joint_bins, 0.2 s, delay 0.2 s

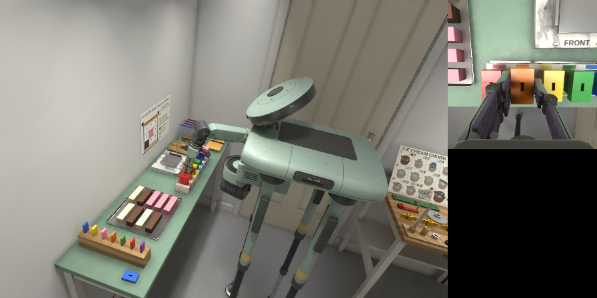R joints 105 93 -66 140 -77 93 -143, 511 -166 120, 21 0 -98, 1 -100 0, 32. Torso joints 617. Base. Camera 139 878 947, 16 -83 -53, -95 -27 14

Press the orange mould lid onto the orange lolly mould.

132 126 129 131 128 129 127 0 128 128 128 128
